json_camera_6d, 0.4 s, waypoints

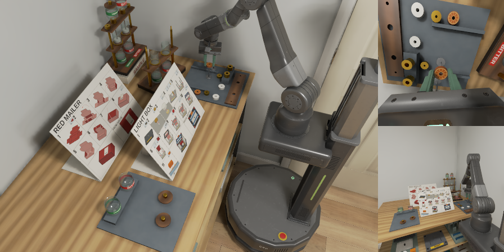R 106 -324 1681, 0 66 75, -99 -9 8, 31. Base. Camera 1165, 0 -65 -76
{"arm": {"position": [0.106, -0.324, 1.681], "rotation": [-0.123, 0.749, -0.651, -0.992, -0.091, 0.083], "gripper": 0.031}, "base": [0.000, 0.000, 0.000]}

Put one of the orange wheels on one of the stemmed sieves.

{"arm": {"position": [0.107, -0.319, 1.687], "rotation": [-0.123, 0.749, -0.651, -0.992, -0.092, 0.083], "gripper": 0.000}, "base": [0.000, 0.000, 0.000]}
